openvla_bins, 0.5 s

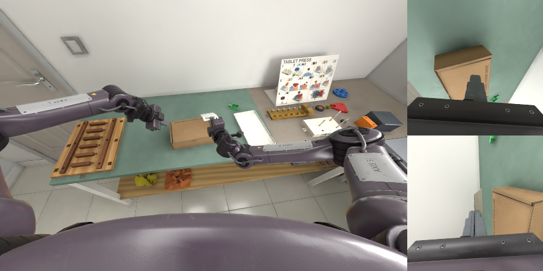R 42 -79 683, -22 -59 78, 7 79 61, 0. L -199 -62 710, 31 20 93, -6 -97 23, 0. Base. Head 0 54. Camera 694, 0 -58 -81

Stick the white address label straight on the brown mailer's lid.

53 152 137 127 131 131 2 128 110 141 82 85 114 0 128 128 128 128 128
